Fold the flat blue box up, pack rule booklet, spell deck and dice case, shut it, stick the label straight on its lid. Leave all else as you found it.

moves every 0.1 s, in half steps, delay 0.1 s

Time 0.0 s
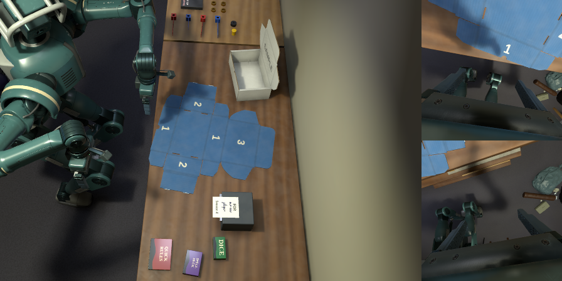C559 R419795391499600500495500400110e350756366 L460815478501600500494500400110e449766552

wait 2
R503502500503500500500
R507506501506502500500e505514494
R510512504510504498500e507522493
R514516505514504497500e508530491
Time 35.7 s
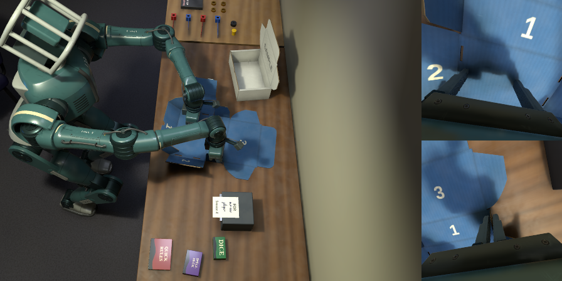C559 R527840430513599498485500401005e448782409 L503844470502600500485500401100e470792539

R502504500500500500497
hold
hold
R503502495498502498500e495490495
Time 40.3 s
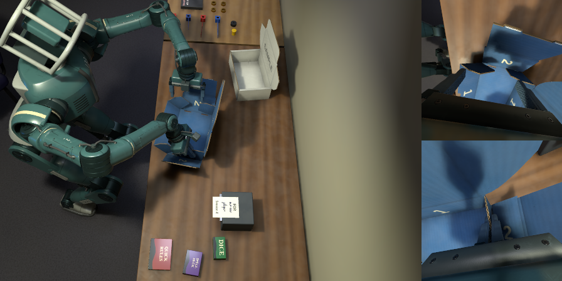C559 R502839433543590493484500401002e432764383 L495823490503600496599497484110e465781561

R500522502501498506490 L498516500499502494500
R498522502 L496530499498506490500
R498524502 L506526497499504496500
L521510494501502506500
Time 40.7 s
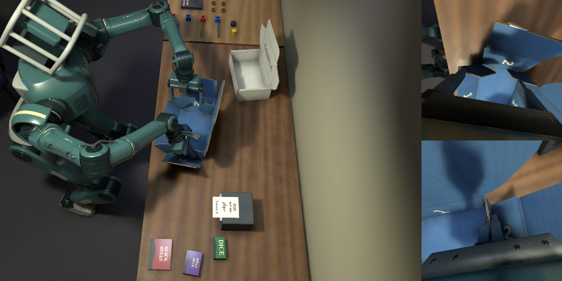C559 R502839433543590493484500401002e432764383 L495827490507600495598493482110e465782563

R496524503 L533506494502500510500
L535510494502500510488
L531516493502500512500
L523522492502500514480
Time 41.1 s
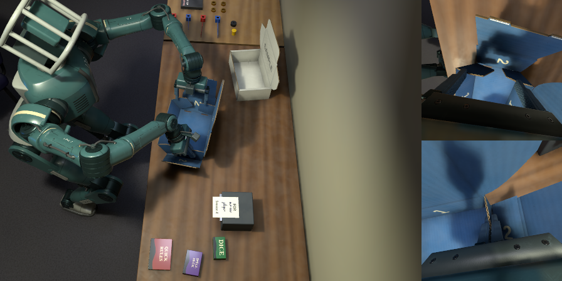C559 R502839433544590493484500401002e432764383 L500826489498600497598501481101e467783558

L519524493501500508500
L517528493501500504484
L519530495500500500500
L515532495500502498485
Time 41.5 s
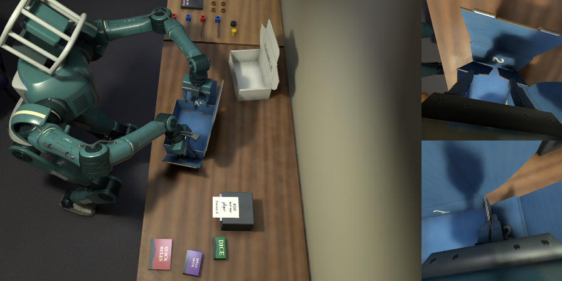C559 R502839433544589493484500401002e432764383 L503827488496600497598504482073e468783554

L515534495499502494500
L510536496499502494500
L508534497500500498500
hold
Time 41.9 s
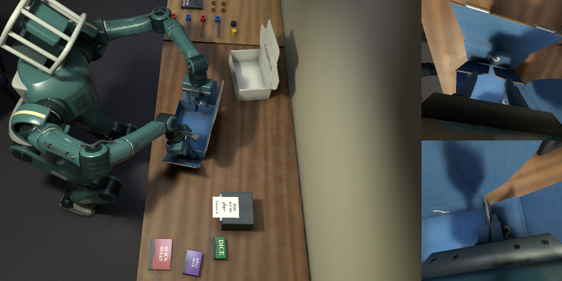C559 R502839433543590494484501401002e432764383 L505827487502600496598497481059e468784554

L506534499500500502500
hold
hold
R498520502
R498514502499498506514
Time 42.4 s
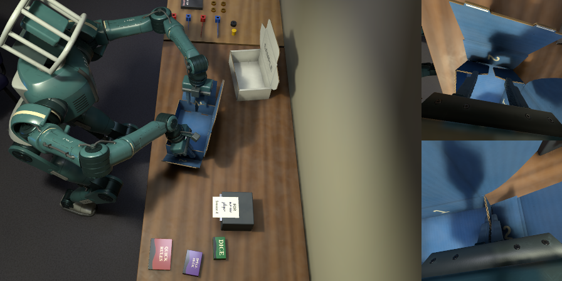C559 R502839433543590494484501401002e432764383 L505827487503600496598497481059e468784554

R498510502e503496508
R498492502500498502528
R480448503
R461410499500500500500
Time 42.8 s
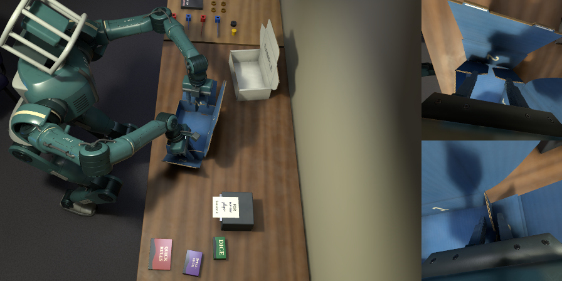C559 R501838434542591494485500401029e432763384 L506827487504600495598496481060e468783555

R455394477499502494500
R460404448498502488500e424458450
R479434412497504484500
R497468389497504480500
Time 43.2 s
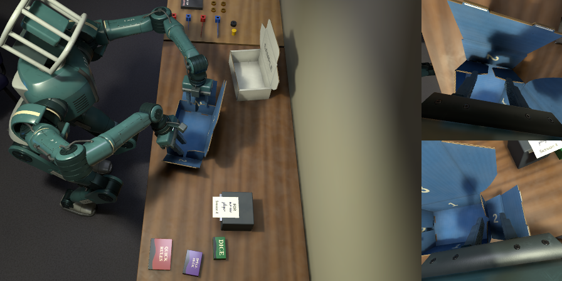C559 R492817426548587493485500401035e420754376 L506827487504600495598495481060e468783555

R515500376497504480500
R522516382495504483500
R518516426496502489500
R510508474
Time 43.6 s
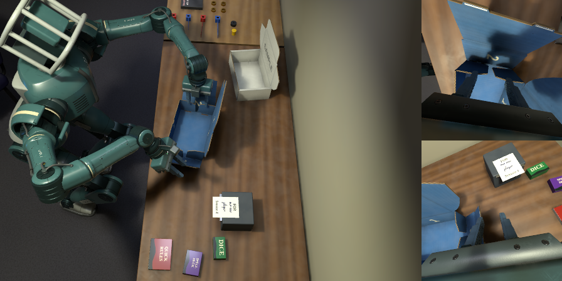C559 R494816402559580489482500402035e405760361 L506827487504600495598495481060e468783555

hold
hold
hold
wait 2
R506502501
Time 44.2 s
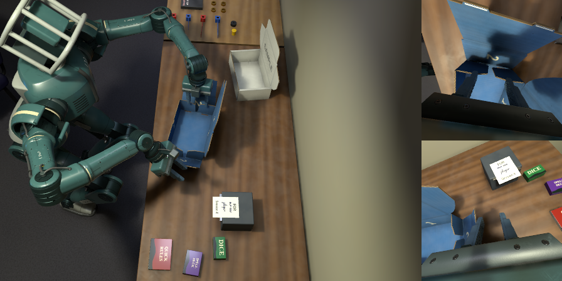C559 R494816401560579489482500402035e404762360 L506827487504600495598495481060e468783555

Re501492504
hold
hold
hold
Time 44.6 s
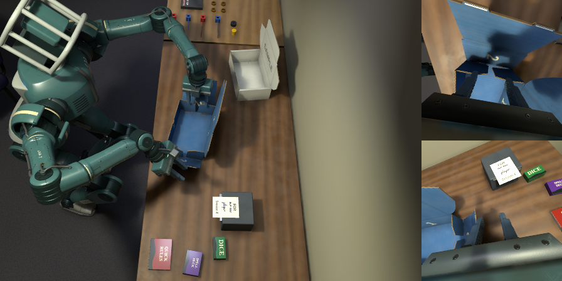C559 R495816401560579489482500402035e404761360 L506827487504600495598495481060e468783555

L503536504502500512491
L503540504503502518500
hold
R504504499 L505536503504500510500
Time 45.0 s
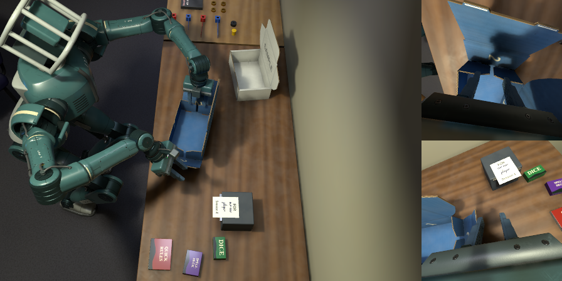C559 R495816401560579489482500402035e404761360 L506828487499600495598500480050e468784554

hold
hold
R502532502
R500556502500502502500e510534490
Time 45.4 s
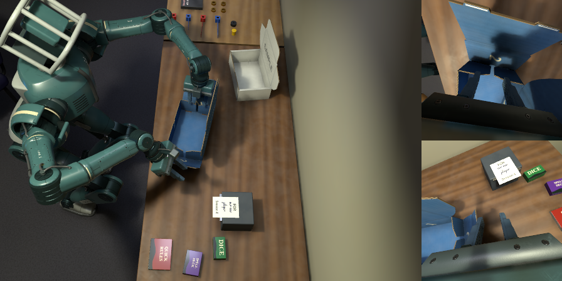C559 R495816401560579489482500402035e404761360 L505828487498600496598501480050e468784553

R502552500e510536490
R505526503502500500503
R509502527502498500500
R515490548504496501511
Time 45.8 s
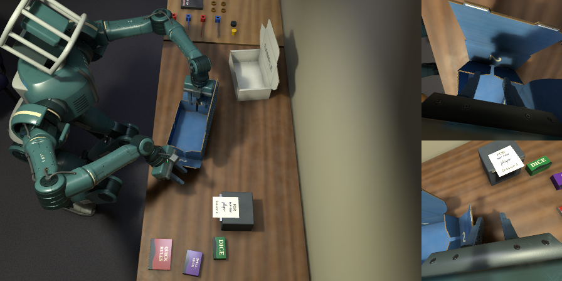C559 R494824402560579489481501402038e406766359 L505828487498600496598501480050e468784553

R519480560509494503500
R519474560514490502508
R519476564516488501500
R520486566516488501511
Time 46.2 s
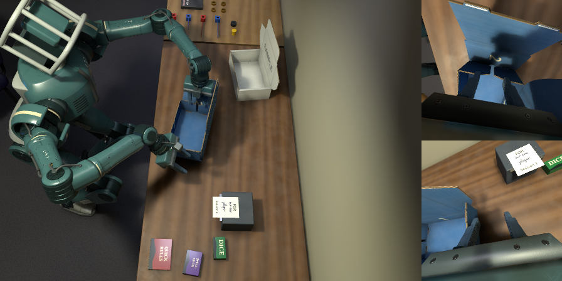C559 R497819414560580498487508401054e411764363 L505828487498600496598502480050e468784553

R521500561516488501500e523498516
R519512551518488501514e518506509
R520524543520486501500e516522501
R519534539520484501504e514528498
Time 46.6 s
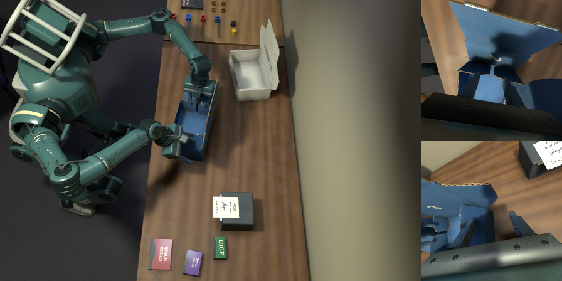C559 R500819426559579514495520402077e415764366 L505828487498600496598502480050e468784553

R517544538516488501500
R515550538510494500491
R510548533
R504544524496504503479
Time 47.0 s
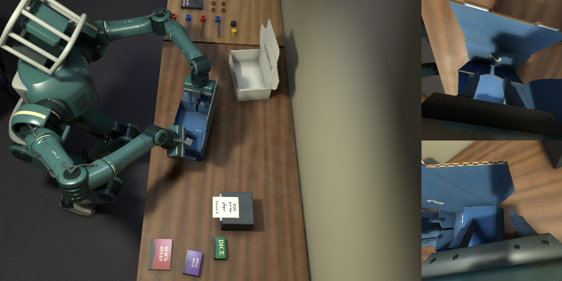C559 R503827434558577526502530405078e419769367 L505828487498600496598502480050e468784553

R501538516489508504500
R500538510481512505472
R498542502475516506500
R497544496473518507478
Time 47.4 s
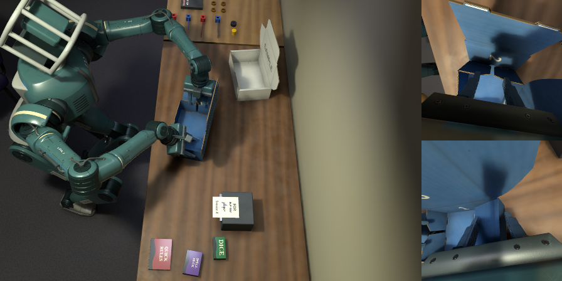C559 R502834438557581514495521402051e425769372 L505828487498600496598502480050e468784553

R496542490473520507500
R494544489475518506487
R496530490483512505500
R497518496495504505488
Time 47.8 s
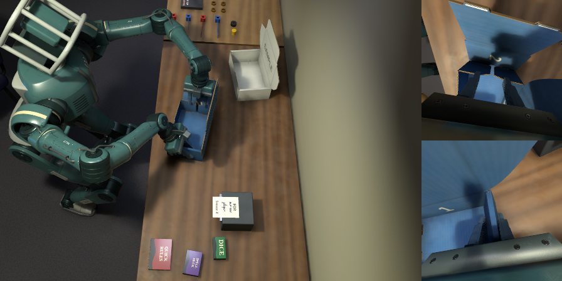C559 R501840436556582491482502402027e432767381 L505828487498600496598502480050e468784553

R497514492
R496514489499500504490
R496514487495500505490
R496514487495500507490
